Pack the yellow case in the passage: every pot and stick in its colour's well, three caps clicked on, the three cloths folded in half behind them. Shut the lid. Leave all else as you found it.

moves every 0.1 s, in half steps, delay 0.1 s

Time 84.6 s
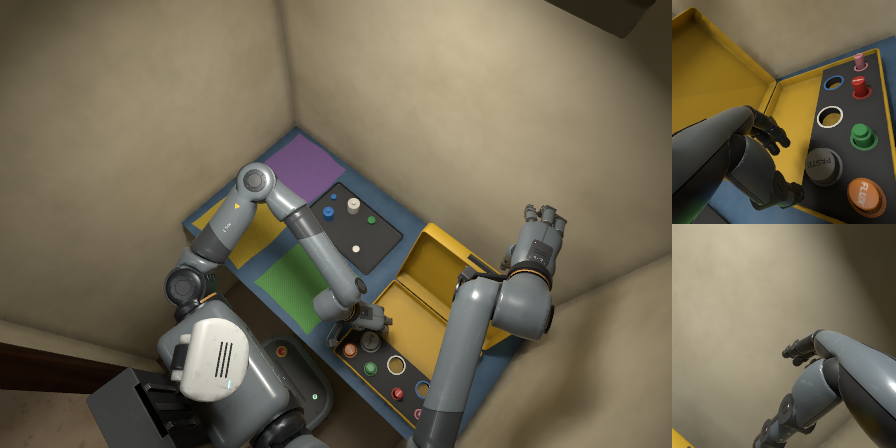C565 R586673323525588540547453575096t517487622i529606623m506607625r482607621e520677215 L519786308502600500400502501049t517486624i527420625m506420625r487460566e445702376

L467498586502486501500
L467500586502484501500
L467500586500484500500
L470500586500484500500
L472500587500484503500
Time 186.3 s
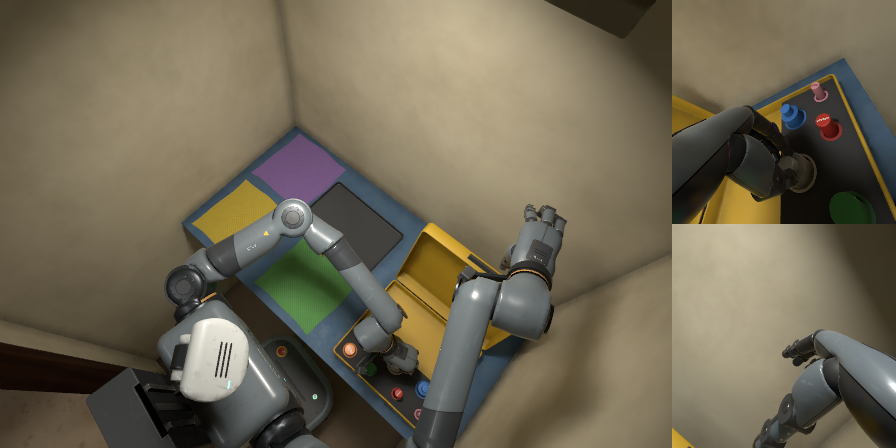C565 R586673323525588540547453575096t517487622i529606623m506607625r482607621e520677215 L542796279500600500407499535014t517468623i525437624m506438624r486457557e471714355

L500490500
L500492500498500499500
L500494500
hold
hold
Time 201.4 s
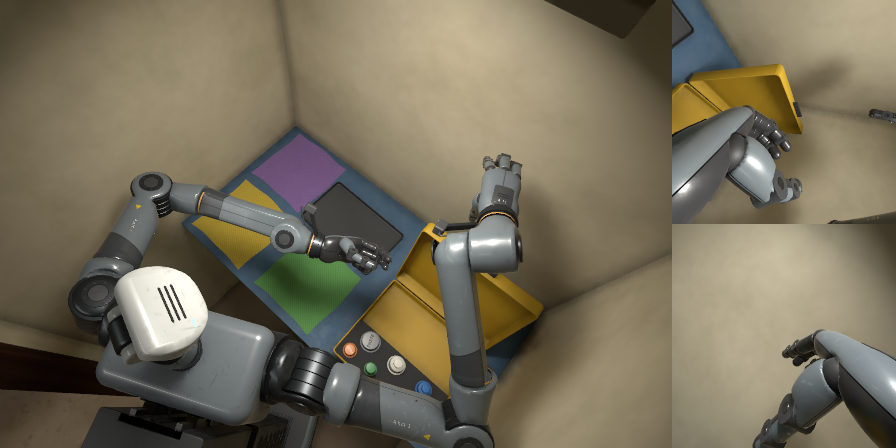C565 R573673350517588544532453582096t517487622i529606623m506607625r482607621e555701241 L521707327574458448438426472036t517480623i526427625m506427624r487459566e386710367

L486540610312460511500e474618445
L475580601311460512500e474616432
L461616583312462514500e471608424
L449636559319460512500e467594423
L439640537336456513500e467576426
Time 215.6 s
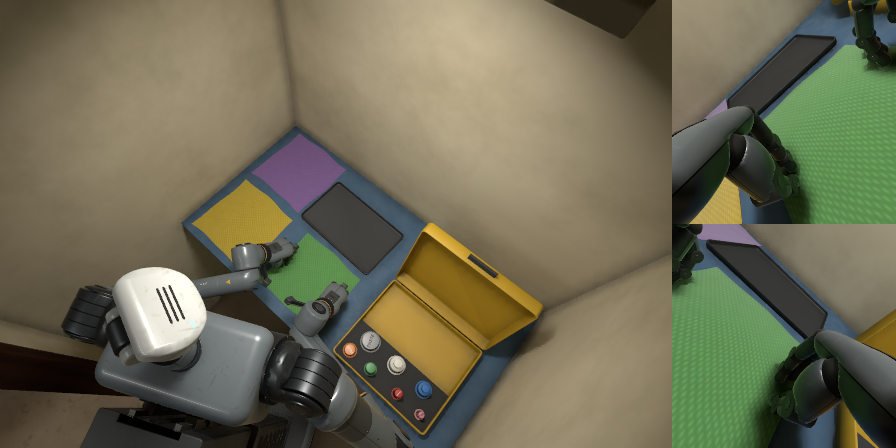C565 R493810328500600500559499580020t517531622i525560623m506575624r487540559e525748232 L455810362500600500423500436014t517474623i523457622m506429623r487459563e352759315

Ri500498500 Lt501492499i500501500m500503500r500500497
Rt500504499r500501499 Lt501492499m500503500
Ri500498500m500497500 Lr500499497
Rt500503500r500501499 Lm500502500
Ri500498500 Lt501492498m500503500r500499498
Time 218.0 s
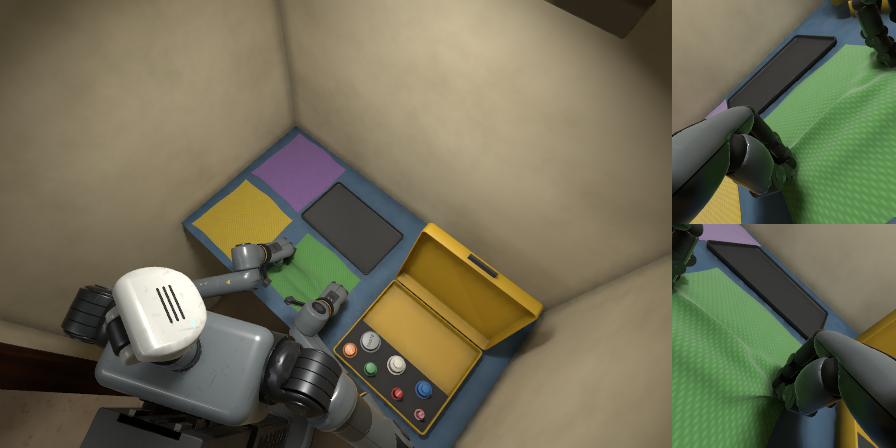C565 R493809328500600500560500580000t516546620i524551625m506559623r486542557e525748232 L455810362501600500423501436000t514460621i523454623m506446620r486457557e352759315

Ri498481492
Rt505524488
Rm500489494
Rt506525487i498481491m500488494
Rt506526487
R504504498
R504502498 L500500500
R504498498 L500496500
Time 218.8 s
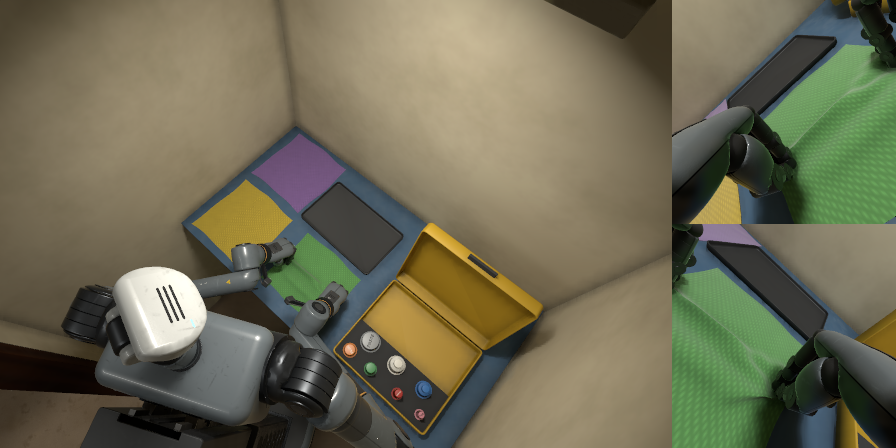C565 R493809328500600500560500580000t515545621i524550625m506558623r486542557e525748232 L455810362501600500423501436000t514460621i523454623m506446620r486457557e352760315

R503492500 L500490503
R502488501 L500486503
R502484501 L502482501
R502482501e510494504 L502480501
R502482501e510494504 L502480501
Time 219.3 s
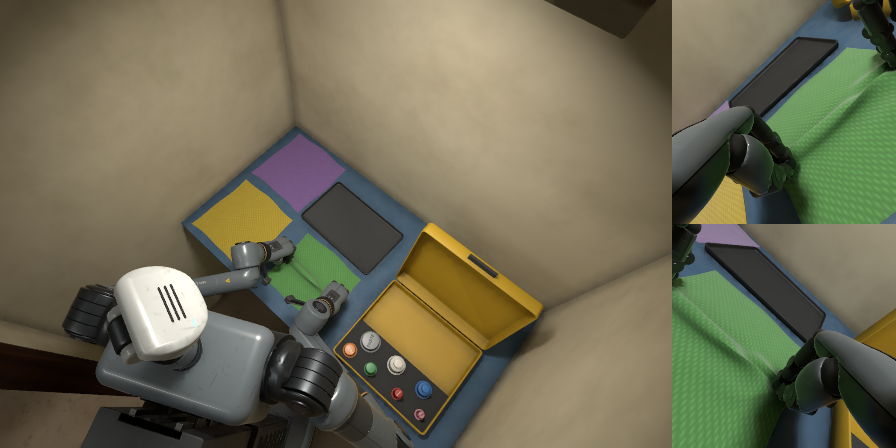C565 R494807328500600500560500580000t515545621i524550625m506558623r486542557e525748231 L456807362500600500423500436000t514460621i523454623m506446620r486457557e352759315

R503482503e506498502 L502482501
R502484501 L502482501
R502484501 L502482501
R502484501 L502484501
R502486501 L502486501
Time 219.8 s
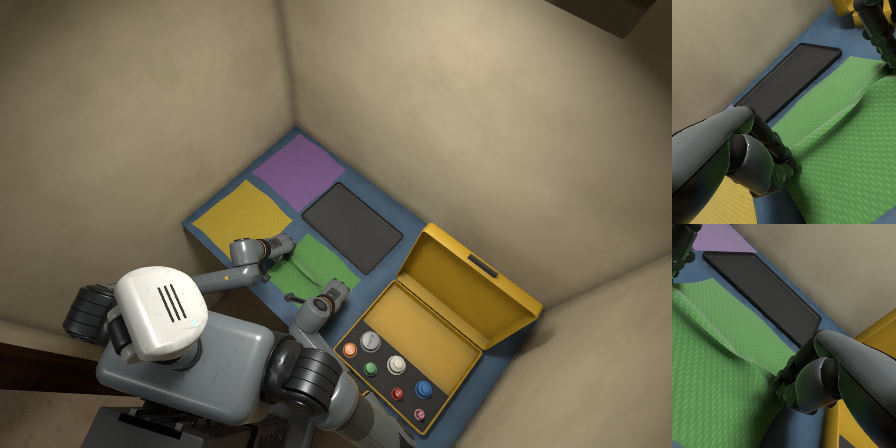C565 R494802329500600500560500580000t515545621i524550625m506558623r486542557e527747232 L456802363500600500423500436000t514460621i523454623m506446620r486457557e352759317

R499490502 L500490500
L500494500
R500498500
hold
hold
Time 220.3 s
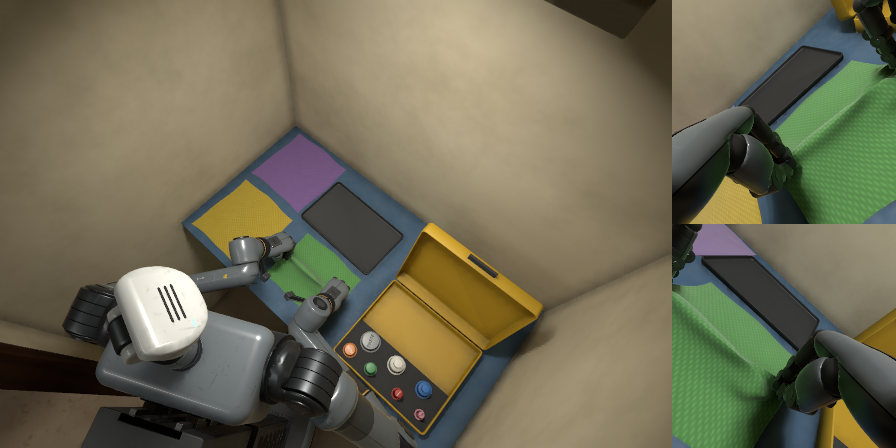C565 R494800329500600500560500580000t515546621i524550625m506558623r486542557e527747232 L456800363500600500423500436000t514460621i523454623m506446620r486457557e352759318

hold
hold
hold
hold
hold
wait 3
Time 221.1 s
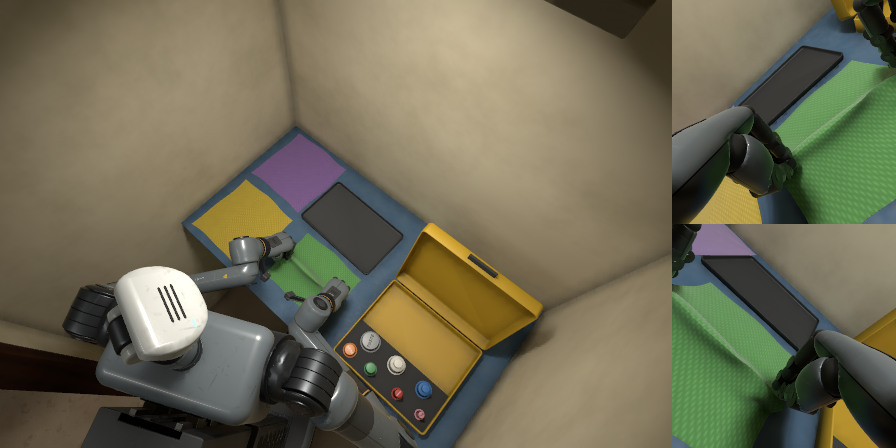C565 R494800329500600500560500580000t514547621i524550625m506555622r486542557e527747232 L456800363500600500423500436000t514460621i523454623m506446620r486457557e353759318

R498502499i499483492 L498502499
R495506496i499484492 L495506496
R492508493 L492510493
R491510489 L491510489
R489514488 L489512488
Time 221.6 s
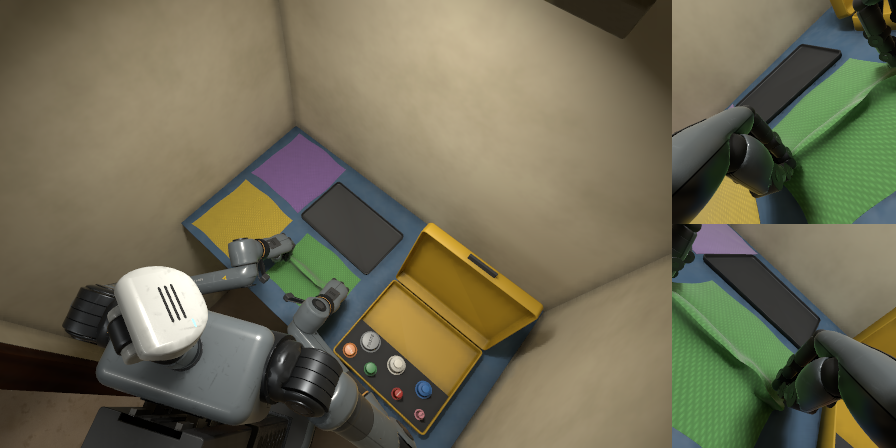C565 R493801328500600500560500580000t514547621i524551625m506555622r486542557e526747232 L455802362500600500423500436000t514460621i523454623m506446620r486457557e352759317

R489516488 L489514488
R488514489i498481491 L489516488e488496492
R489514488i498480491 L489516488
R489514488 L489516488
R488516487 L486516488
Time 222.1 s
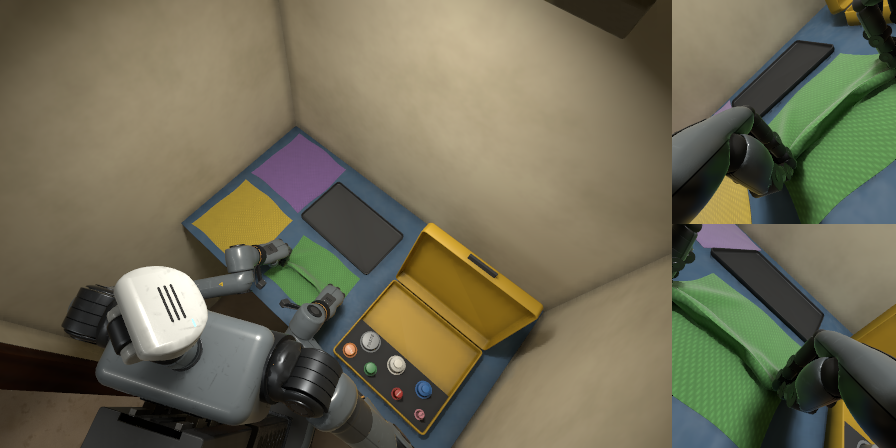C565 R490806324500600500560500580000t514547621i524550625m506555622r486542557e524747229 L452806358500600500423500436000t514460621i523454623m506446620r486457557e348758313

R489514488 L488514489
R491512489t507525487 L491512489
R492510493 L494510492
R495506496 L494508495
R497504497m500490496
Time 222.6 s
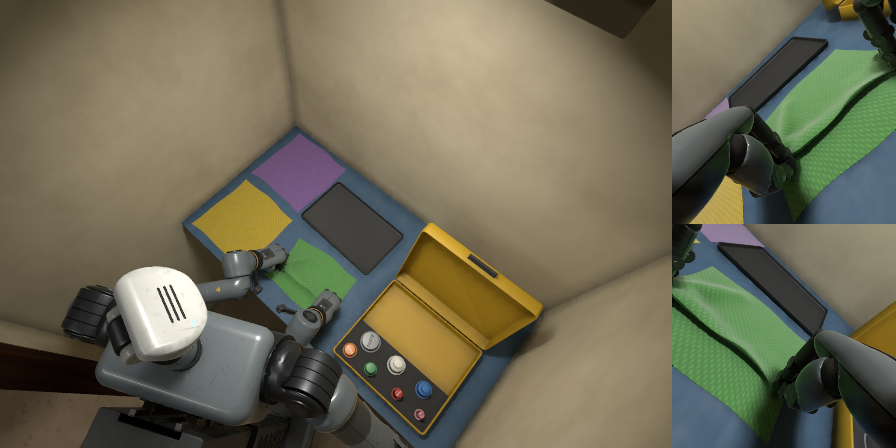C565 R488808322500600500560500580000t514547621i524549625m506555622r486542557e523747228 L450808356500600500423501436000t514460621i523454623m506446620r486457557e346758311

Rm500490495
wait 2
Rt507522489i499485493m500492496r500500501 Lt506478490i499512494m500503499r500500501
Rt505506497i500497498m500499499r500499504 Lt504491497i500500499m500497502r500501504
Rt503488502i501510501m500508502r500500507 Lt503507502i501486502m500491504r500502508
Rt502481502i501515500m500511502r500498508 Lt502513502i502483501m500488504r500500507
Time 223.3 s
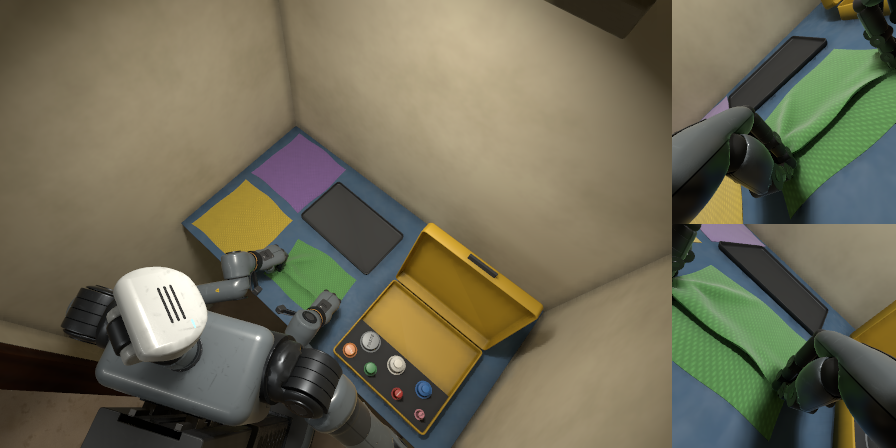C565 R487809322500600500560500580000t515546621i524552625m506556623r487542559e523747228 L449809356500600500423501436000t515460621i524452624m506445620r487458559e346758310

Rt502482503r500499506 Lt502514503i502483501m500487505r500501505
Lt500508501i501485499m500488504r500501503
Li501495500m500493502
Ri500502500
Ri500502500m500501500 Li500502501
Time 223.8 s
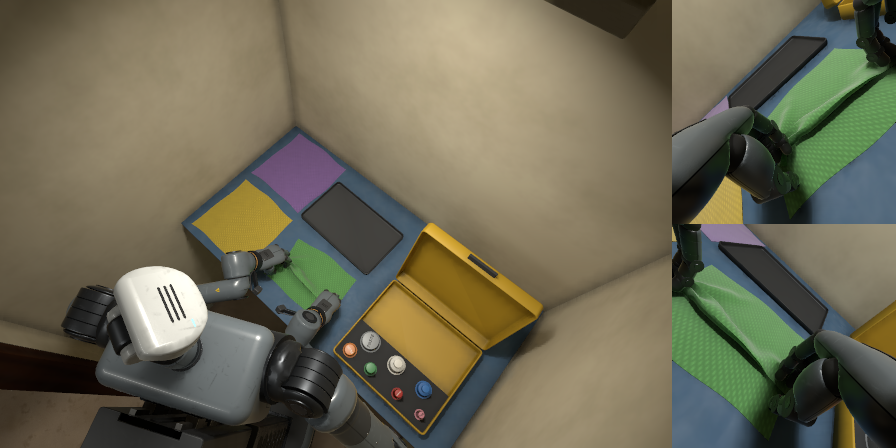C565 R487809322500600500560500580021t517528624i525565625m506566624r487541566e523747228 L449809356500600500423501436024t517473623i525432624m506432625r487460566e346758310

Lm500499501
Lm500500501
Li500501500m500501500
Lm500502500
hold
Lm500502500
Ri500502500 Lm500502499
Lm500502499
Lm500502499
Ri500501500
Lm500502500
hold
R498498499 L498498499
R497494497 L497494497
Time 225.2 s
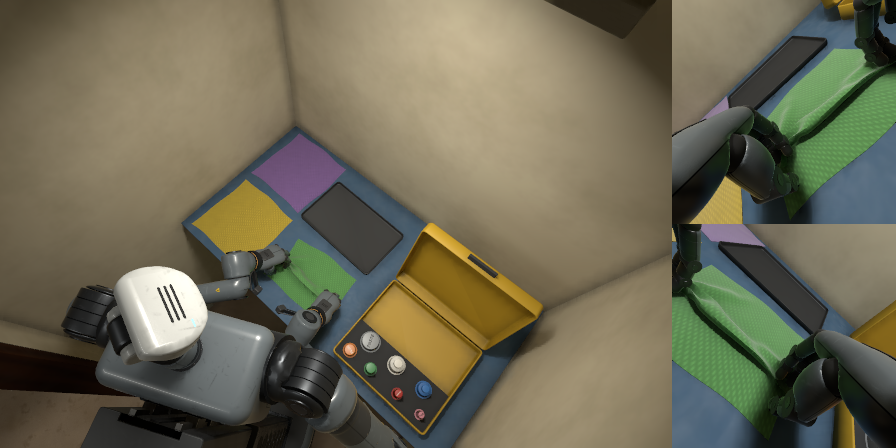C565 R487809322500600500560500580023t517527624i525567624m506566624r487541566e523747228 L449809356500600500423500436022t517473623i525434625m506434625r487460566e346758310

R494490495i500499500 L494492495
R491490492 L491490492
R489494491 L488494489m500499500
R488498489 L486498488
R489504491 L488504489
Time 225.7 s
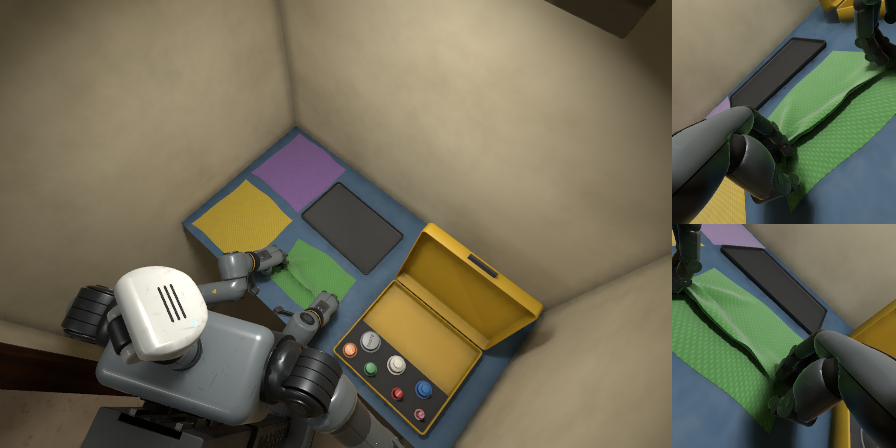C565 R485807320500600500560500580022t517527624i525566624m506566624r487541566e522747226 L447807354500600500423500436022t517473623i525434625m506434625r487460566e343757308

R492512493e503500503 L491512492
R497516497e503502505 L495516496
R500514500 L498516499
R499510502 L500512500
hold
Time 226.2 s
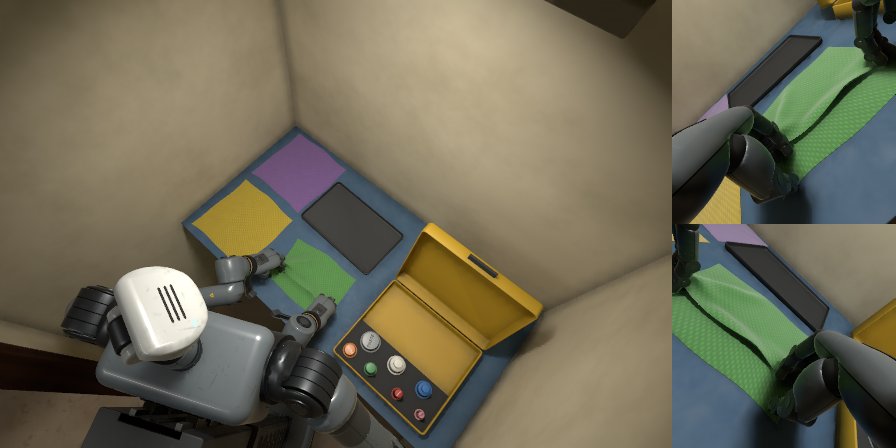C565 R484809319500600500560500580023t517527624i525566624m506566624r487541566e522747227 L446810352500600500423501436022t517473623i525434625m506434624r487460566e342757307

Rm500500501
hold
Li500499500m500499501
hold
Rt501501499
Rt501506499i500496500m500495500 Lt500496501i500505500m500504501
Rt501506500
Rt500504500i500496500m500495500 Lt500495500i499506500m500504500
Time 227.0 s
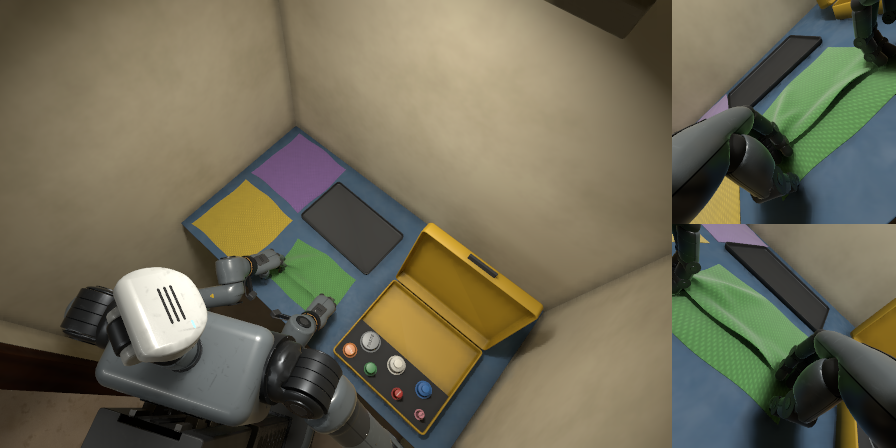C565 R484809319501600501560499580018t517529623i525564624m506564625r487541566e522747227 L446810352501600501423501436020t516473624i525436625m506436625r487460566e342757307

Rt500504500i500496500m500495500 Lt500492499i499506500m500506500
Rt500505500i500496500m500495500 Lt500491499i499506500
Ri500496500m500495500 Lt501497499i499506500m500505500
Rt501507500i500496500m500495500 Li499507500
Rt501502499i500496500m500495500 Li499507499m500500499
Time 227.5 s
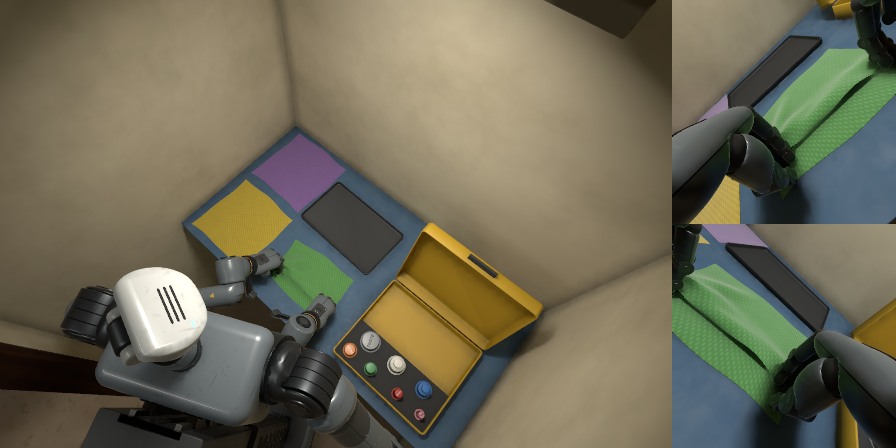C565 R484809319500600500560499580010t516531624i524558624m506558625r487541566e522747227 L446810352501600501423501436007t517467624i524444625m506442625r487460566e342757307

Ri500495500m500494500 Lt500499500m500501500
R503508500i500495500m500494500 Lt501487497i499507497m500506498r500500499
Ri500495500m500499500 Lt502475491i499511494m500512495r500500497
Ri500495500 Lt504468485i499514492m500515492
Rt501507499i500497499m500496499 Li499514493m500511494r500500497
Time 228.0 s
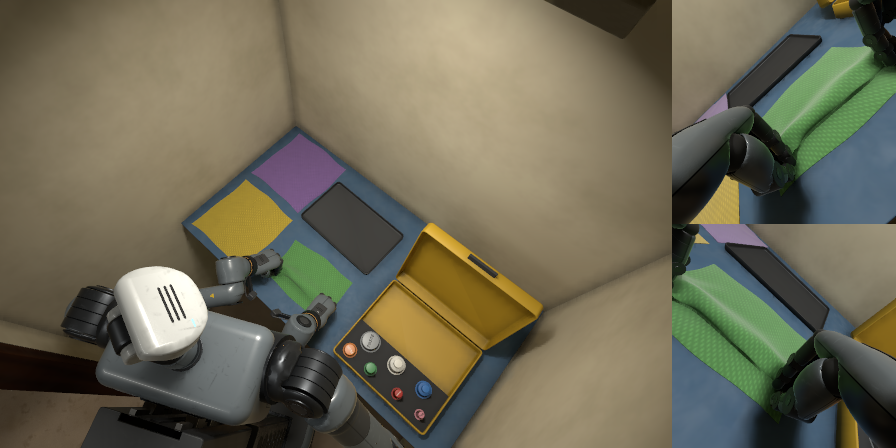C565 R484809319500600501560499580003t517533623i524551625m506553625r487541566e522747227 L446810352500600500423501436000t516459622i524451623m506450621r487460565e342757307

Rt502519494i499492496m500490496r500500498 Lt505476488m500507497r500500497
Rt504530487i499487493m500484492r500500497 Lt505476488i499516493m500507497r500500497
Rt504533485i499487493m500486492 Lt505475488m500508496r500500497
Rr500500497 Li499517493r500500497
Ri499486493m500490494r500500497
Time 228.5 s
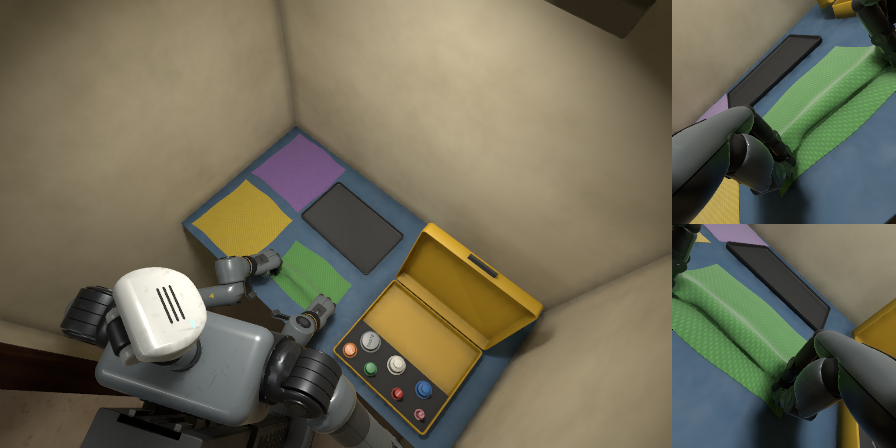C565 R483810319500600500560500580000t516539622i523547624m506544621r487541564e522747227 L446810352501600500423501436000t515458621i524451624m506451621r487460560e342757307

R503502500 L500502500t506474487i499517492m500509496r500499498
R500498497r500500497 L498496499t506473487
R498492496 L495492496m500510495r500499499
R494488495t505529486r500501497 L495488493t506472487i499517492r500499499
R492486493i499483492 L494486492t506472486r500499499
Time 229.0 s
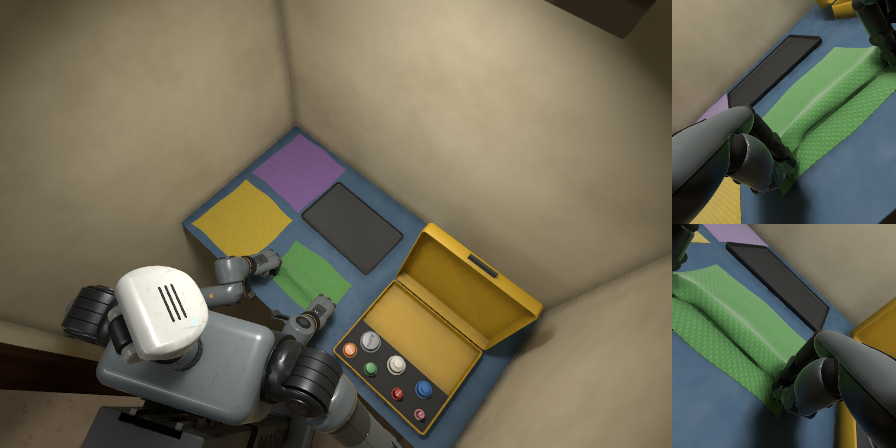C565 R483809318500600500560500580000t516541622i524548624m506544622r487541559e522747226 L445809352500600500423500436000t515458622i524452624m506452622r487459557e342757306

R492486493m500489494r500501498 L492484493r500499499
R495486493m500488493r500501499 L494486495i499516492
R494488495t503520492i499492496m500497497 L495488493i499513492
R494488495t503517493i499493496m500498497r500500501 L495488493
R494490495t504523490i499490495m500495496 L494490495m500510494
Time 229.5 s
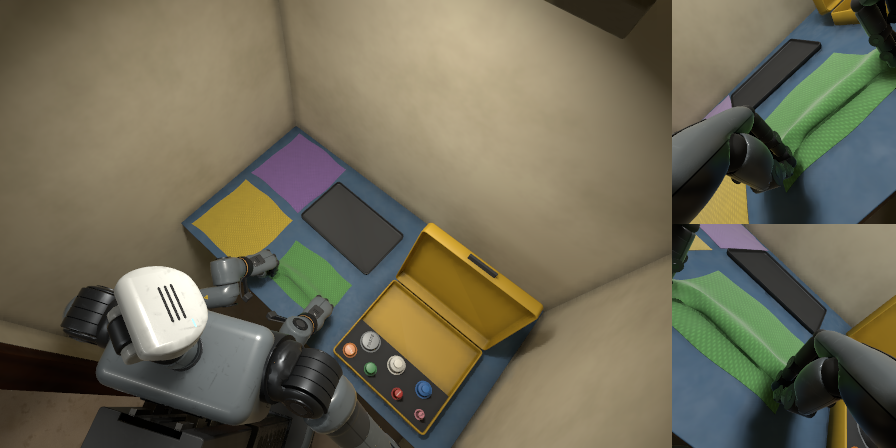C565 R482805316500600500560500580000t516541623i524549624m506545622r486542557e521747225 L443805350500600500423500436000t515457622i524451624m506452622r486457556e340756305

R497494495t505529485i499485492m500490493 L497492497i499515493
Rr500500499
Rm500490494
Rr500501499
hold
R500498503t503518492i499492496m500498498r500500501 L502500501t504482492i499507496m500503498r500500501
R503498505501500498500t501489502i502516502m500522504r500499505 L502500504501500498500t502510502i502483502m500480504r500501505
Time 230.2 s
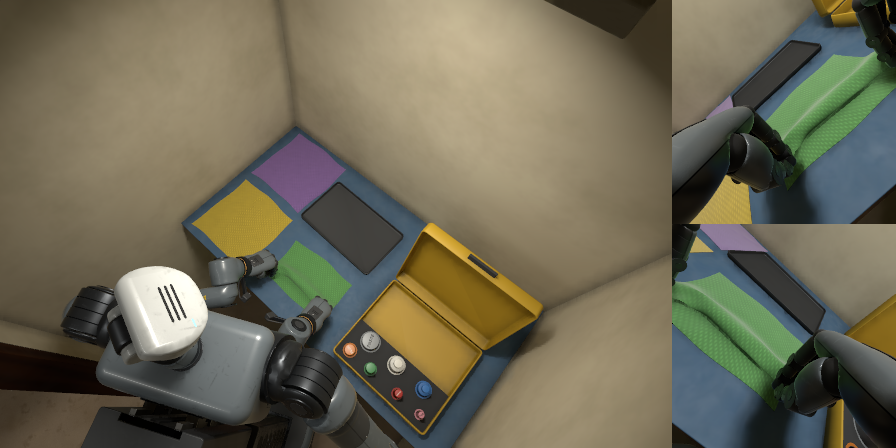C565 R481804316500600500560500580000t516543622i524550624m506546622r486543557e521746224 L443804349500600500423500436000t515457622i524450624m506452622r486457556e339755305

R506498508504500498500t499463503i504539501m500538504r500499507 L505498507503500497500t499536503i504459502m500462504r500503507
R508498509505500497500t499460503i503535501m500540503 L506496508504500495500t499537503i503464501m500461502r500501506
R511496512507500495500t500466500i502523500r500499505 L511496509505500494500t500534500r500500506
R512496513507500495500i501512498m500515498r500498504 L511496509507500492500i501489498m500487499r500500504
R512496513507500495500 L509496511507500492500
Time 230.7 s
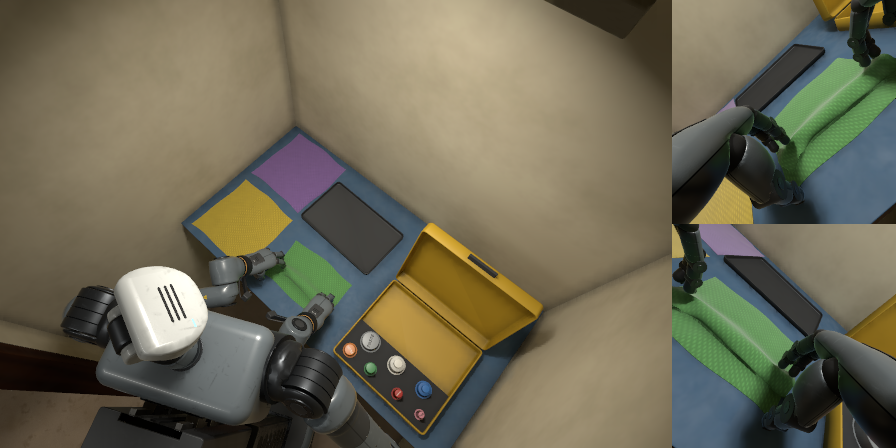C565 R483803318503600504560495580065t516506625i527588626m506588626r487542564e521746225 L445803351503600503423504436063t515492625i527412626m506411625r487459564e339755305

R512496513507500495500 L511496512505500494500
R512496513508500494500i500502500m500501500 L511496512505500494500
R512496513508500494500e508500509 L511496512507500492500i500499500
R511496515507500495500e509500511 L509496511507500492500
R511496515507500495500 L511496512505500494500
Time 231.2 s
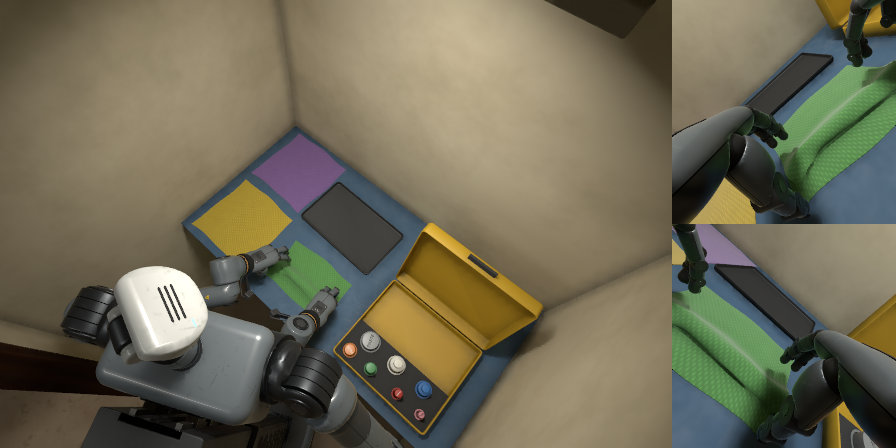C565 R486802322508599511559487580080t517498624i528595625m506595625r487540567e523746226 L448802355510599508424513437079t516501624i528406625m506405625r487460567e340756304

R512496513507500495500 L512496511505500494500
R511496512505500494500 L509496511505498494500
R509496511504500495500 L506498508504500495500
R506498508504500498500 L505498504503500497500
L503500503
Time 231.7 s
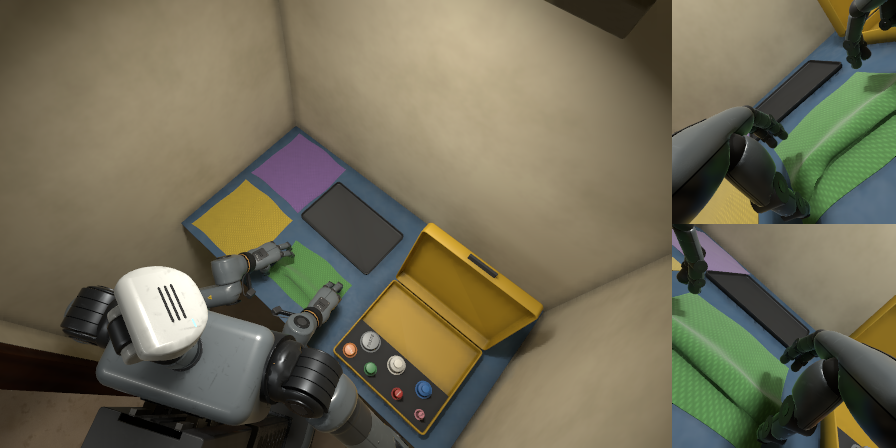C565 R490801326512598516558480579080t517498624i528595625m506595625r487540567e524746228 L450801358515598513424520438079t516501624i528405625m506405625r487460567e342757303

R500500500501500498500 L502500501
L500500500501500498500
R500500500
hold
hold
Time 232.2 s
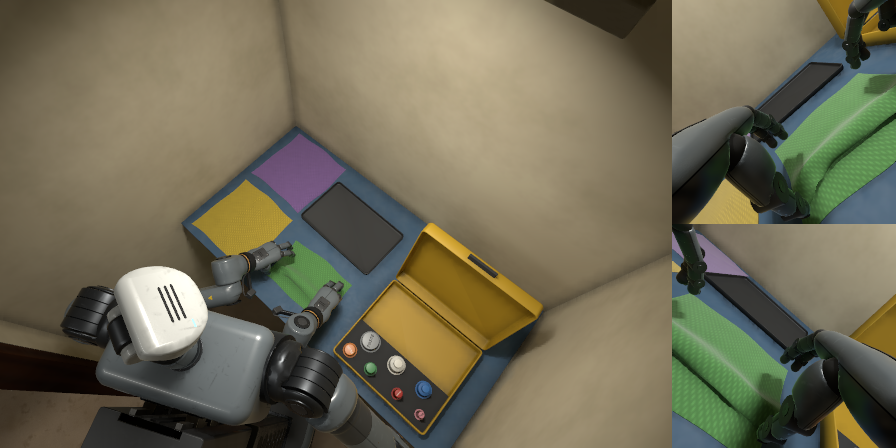C565 R490801326513598517558479579080t517498624i528595625m506595625r487540567e524746228 L451801358516598514425521438079t516501624i528405625m506405625r487460567e342757302

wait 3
R500502500 L500502500
R500506500 L500506500
R500510500 L500510500
R500514500 L500514500
R500518500 L500516500e500500503
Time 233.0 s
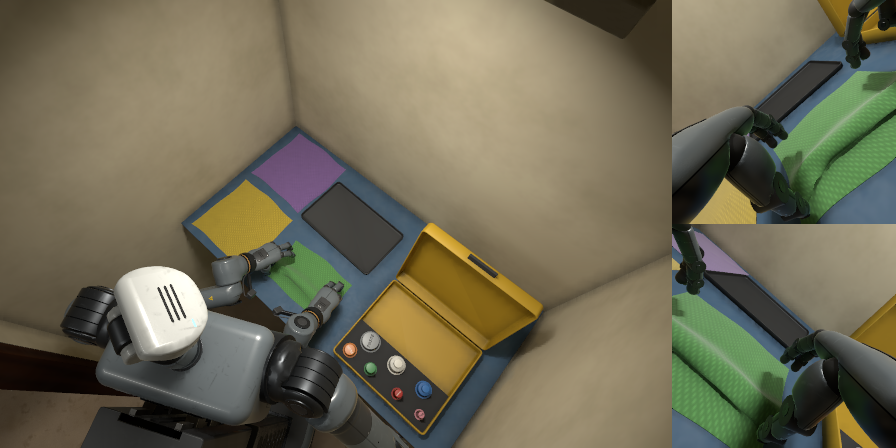C565 R490802326513598517558479579080t517498624i528595625m506595625r487540567e524747228 L451803358516598514425521437079t516501624i528405625m506405625r487460567e342757302

R500518500 L500518500
R500518500 L500518500
R500516500 L500516500
R500512500 L500512500
R500508500 L500508500
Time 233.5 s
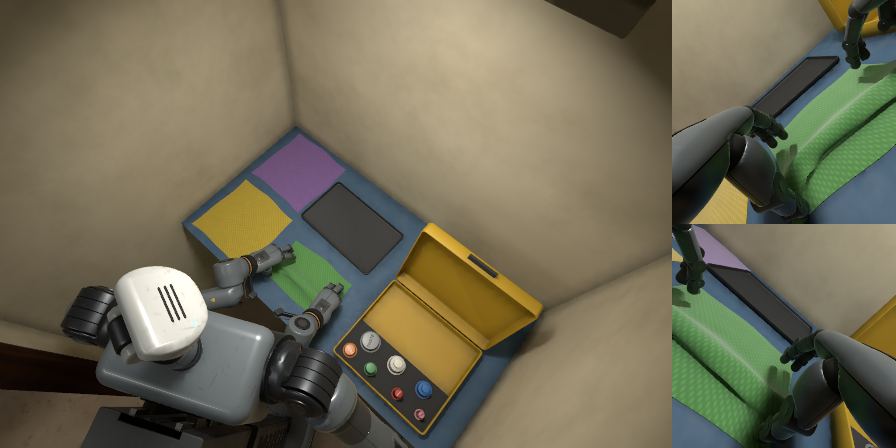C565 R490807326513598517558479579080t517498624i528595625m506595625r487540567e523747228 L451807358516598514425521438079t516501624i528405625m506405625r487460567e342758302

L500506500
hold
Lt501501500
Rt501500499
Lt502500500
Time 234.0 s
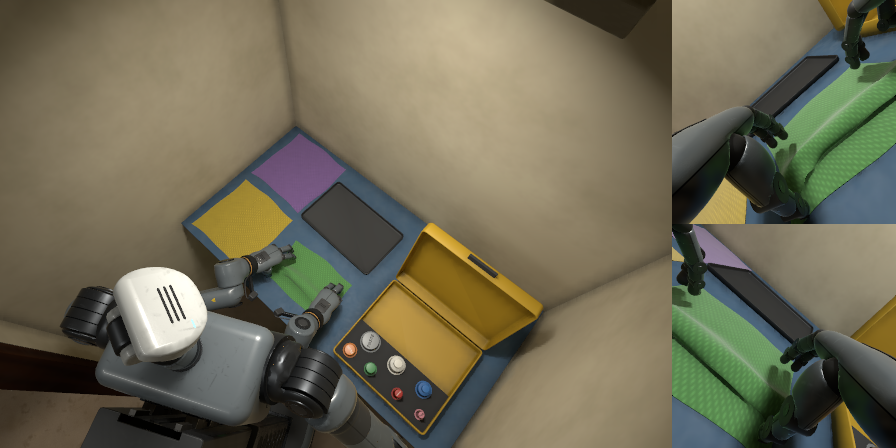C565 R490807326512598516558480579080t516498624i528595625m506595625r487540567e523748228 L451807358516598514425521438079t516501624i528405625m506405625r487460567e343758302

hold
hold
R498504499t502501500
R498504496t502501501 L497506497
R497504495 L494504495
R492504493 L491504492t502501500
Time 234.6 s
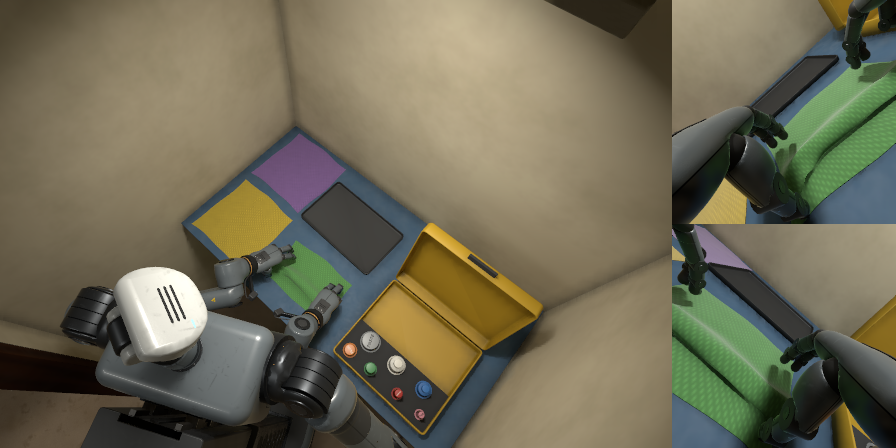C565 R489807326512598517558479579079t516500623i528595625m506595625r487540567e523747228 L451807357516598514425521438078t516500624i528405625m506405625r487460567e342758301

R491506492t502498500 L489504491
R491506489 L491504489t502504500
R489506488t503494500 L489506488t502505499
R488506487t502492499 L489506488t502506499
R488506487t502490499 L488506489t502508499
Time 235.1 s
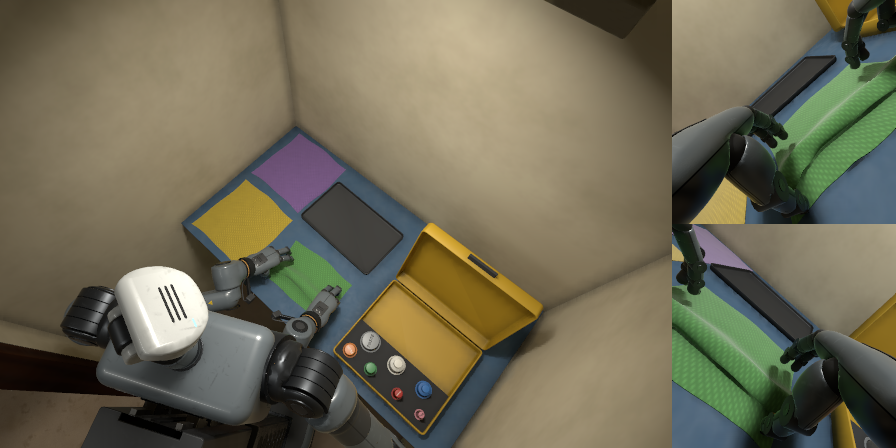C565 R488807324513598517558479579073t517505624i528595625m506595625r487540567e522747227 L449808355516598514425521438074t517496624i528405625m506405625r487460567e340757299

R488506487t502488499 L488504489t501510499
R488506487t502487498 L488506487
R488506487t501486498e500498500 L488506487t500509499
R488506487t501486497 L486506488t500509498
R488506487t501486497 L486506488t500509498
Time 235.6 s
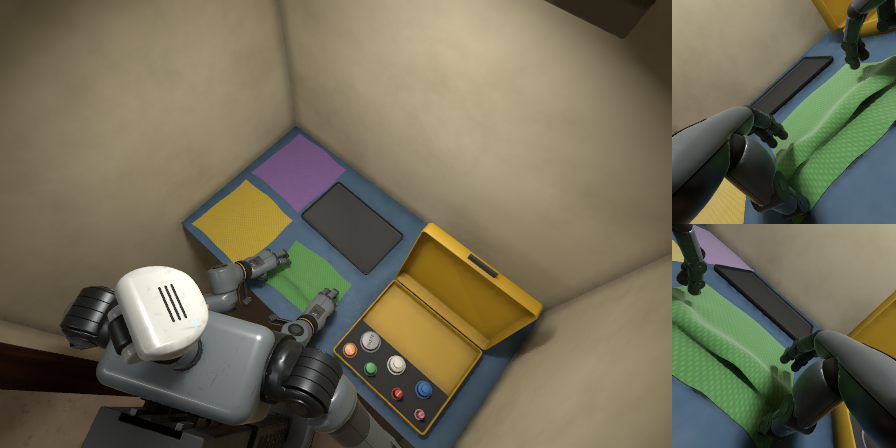C565 R485807322512598517558479579076t518503624i528595625m506595625r487540567e521747226 L447807353516598514425521438077t518499624i528405625m506405625r487460567e339756297

R488506487t500488497 L486506488t500509498
R488506487 L486506488
R491506486 L488506489
R491506486 L489506488
Rt499492499
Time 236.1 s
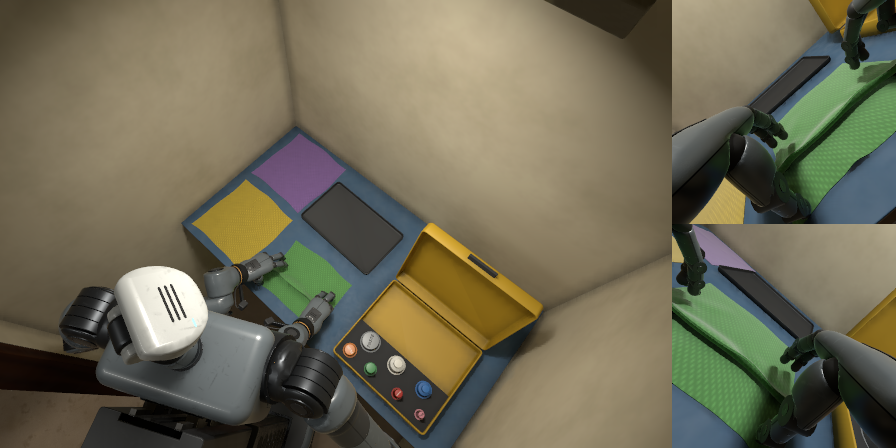C565 R483807320512598517558479579082t518497623i528595625m506595625r487540567e520747225 L444807351516598514425521438080t517502623i528405625m506405625r487460567e337755294

R494506492 L492506493
Rt499493499 Lt500507499
Rt499494498
Rt499495498
Lt500506499
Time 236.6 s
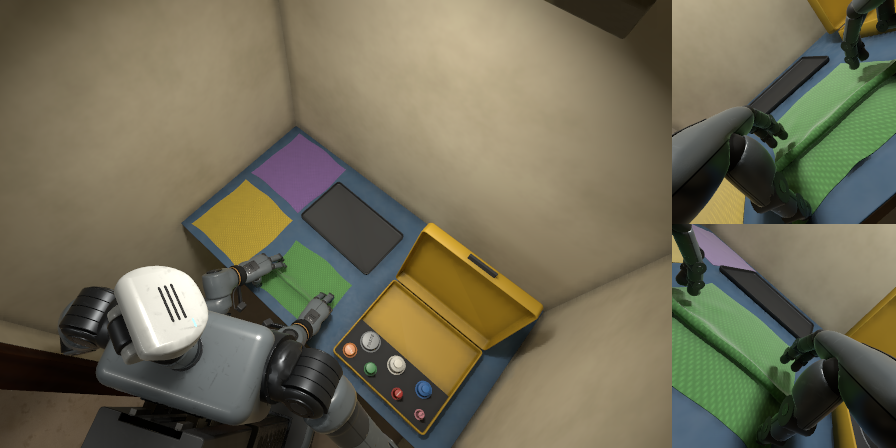C565 R482807319512598517558479579082t517497624i528595625m506595625r487540567e520747225 L443807350516598514425521438081t517503624i528405625m506405625r487460567e336754293

L497504497t500505499
R498498496t499496499 L497498497
R500490497t499497499 L498490499
R502474501t499500500 L502474501t499502499
R506462505t500504501 L505462504t500496501
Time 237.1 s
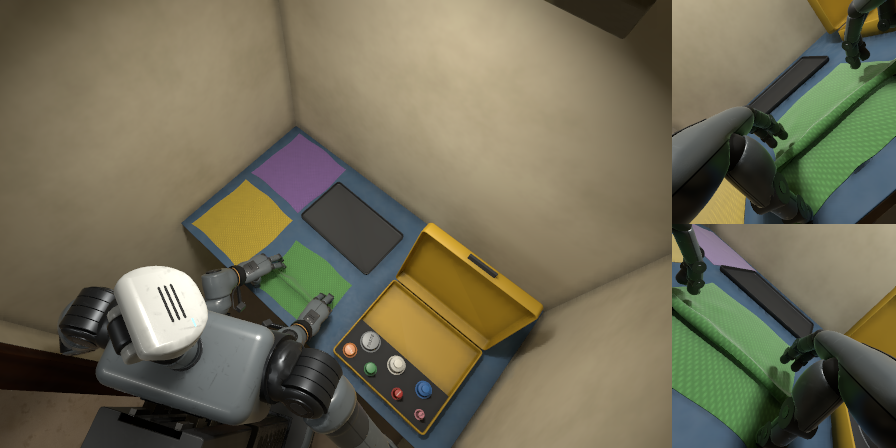C565 R482806318512598517558479579085t516494622i528595625m506595625r487540567e520746224 L443806350516598514425521437085t517507623i528405625m506405625r487460567e335754294

R514462515 L514464515t500495501
R522472527 L523472525t500495501
R529484536t500502501e516504522 L529484534
R534494540 L534494538
R534498540 L534498538
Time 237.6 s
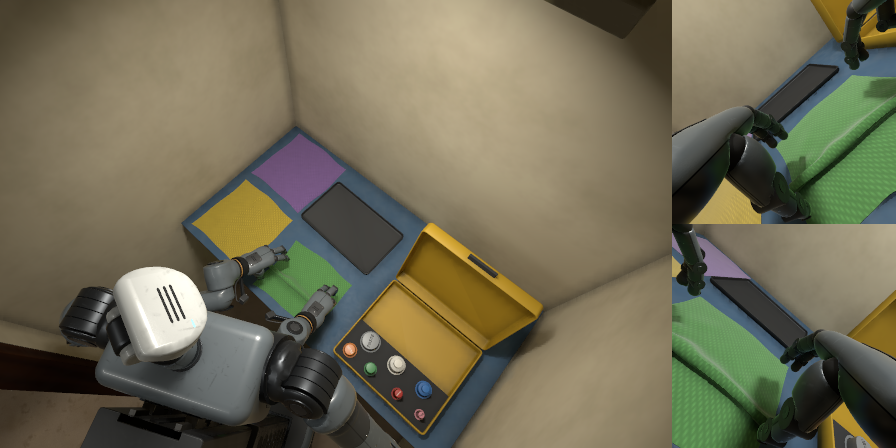C565 R487798324513598517558479579080t517498623i528595625m506595625r487540567e523747227 L448799355516598514425521438080t517502624i528405625m506405625r487460567e340756302

R532500539 L534498538
R532500539 L531500538e531508543
R532500539 L532500539
R532498539 L534500538
R534498538e517500526 L534498538
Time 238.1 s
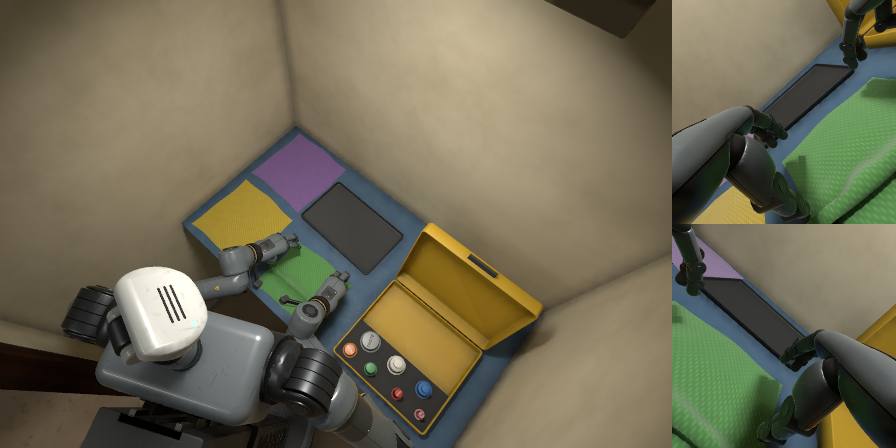C565 R495798334513598517558479579080t517499624i528595625m506595625r487540567e525748232 L456799365516598514425521437080t517502624i528405625m506405625r487460567e347758311

R534500538 L534500538
R534500540 L534500538
R532500539 L534500538
R534498540 L532500539
R532502539 L532502536
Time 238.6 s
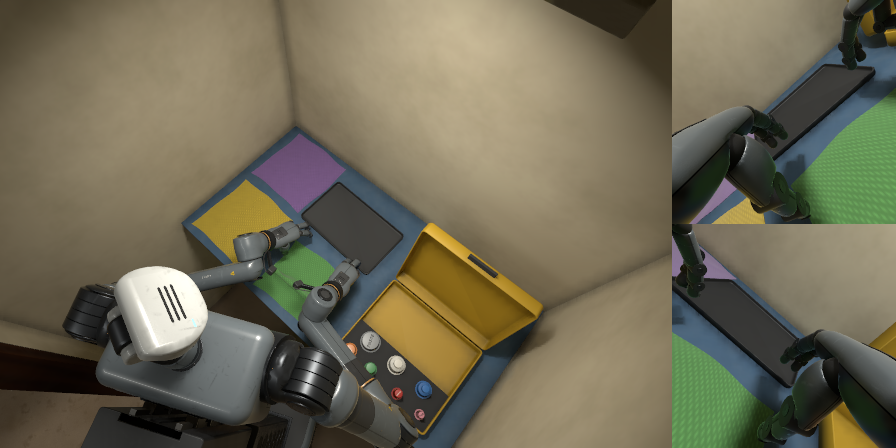C565 R504798345513598517558479579080t517499624i528595625m506595625r487540567e529749239 L466799375516598514425521437080t517502624i528405625m506405625r487460567e357759319

R529508536 L531508535
R523520525e507500519 L523520525
R514530515e504502514 L514530515
R505530507 L505530504
R500520503 L500520500
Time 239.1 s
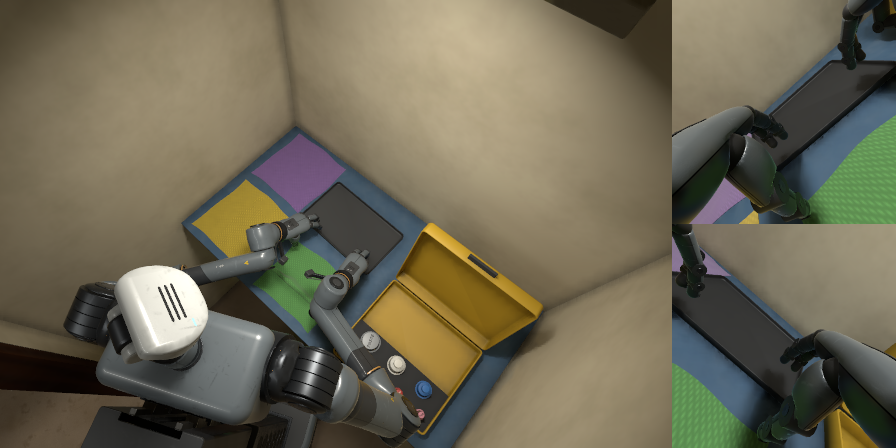C565 R511802353513598516558479579080t517499624i528595625m506595625r487540567e530749245 L472803383516598514425521437080t517502624i528405625m506405625r487460567e365760324

R500510500 L500510500
hold
hold
hold
R500502500 L498502499
R500504500 L498506499
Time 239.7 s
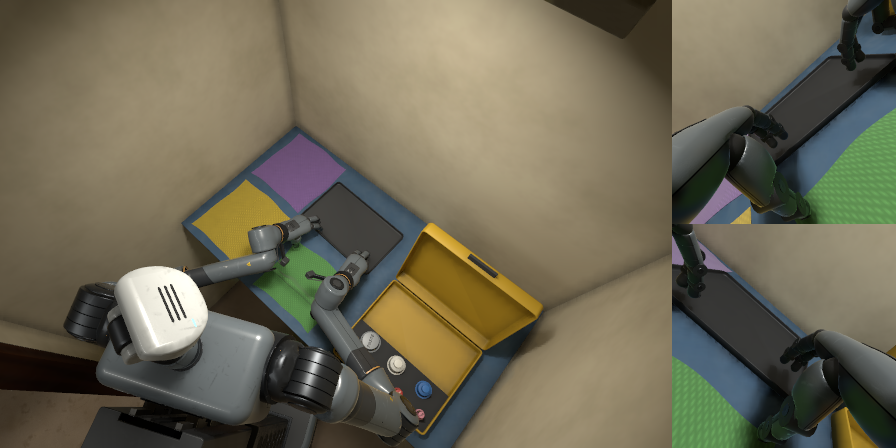C565 R511805353513598517558479579080t517499624i528595625m506595625r487540567e530750245 L473806383516598514425521437080t517502624i528405625m506405625r487460567e365760324

R500508500 L500510500
R500510500 L500510500
R500510500 L500508500
R500506500 L500506500
R500504500
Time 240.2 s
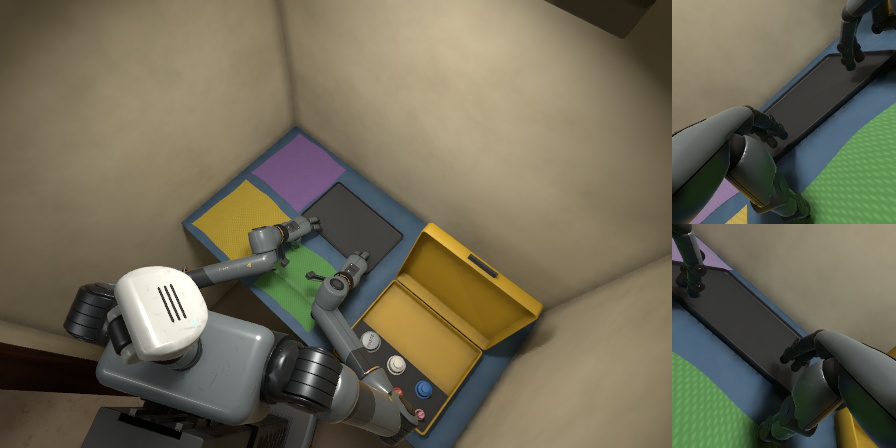C565 R511807353513598517558479579080t517499624i528595625m506595625r487540567e529751245 L473807383516598514425521437080t517502624i528405625m506405625r487460567e366760323

hold
Rt501499500
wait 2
Rt501499499 L502506501
R503504503 L503506503t501500500
R506504505 L505506507t501499500
